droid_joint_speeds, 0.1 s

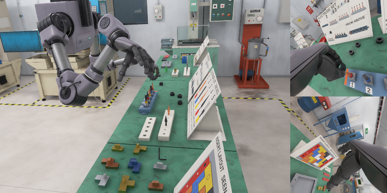R joints 25 32 122 -7 -104 -1, 482 -506 443, 2 -58 -82, 95 -23 19, 96, tips 15 -12 123, 26 105 124, 5 106 125, -16 106 122, -40 102 103. L joints -16 20 122 -7 -79 47, 381 398 150, 1 0 -100, -80 -60 -1, 25, tips 15 -26 124, 22 -67 125, 5 -66 125, -12 -43 56, -28 -40 51. Torso joints 613. Base. Camera 670 -1210 666, -20 90 -38, 98 19 -6

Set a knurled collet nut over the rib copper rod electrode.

[0.00, 0.00, 0.00, 0.00, 0.00, 0.00, 0.00, 0.000, 0.000, 0.000, 0.000, 0.000, 0.000, 0.000, 0.000, 0.000, 0.000, 0.000, 0.000, 0.000, 0.000, 0.000, -0.01, -0.20, -0.05, -0.25, -0.05, 0.16, 0.89, 0.000, 0.000, 0.000, 0.000, 0.000, 0.000, 0.000, 0.000, 0.000, 0.000, 0.000, 0.000, 0.000, 0.000, 0.000, 0.000, 0.000, 0.000, 0.00]
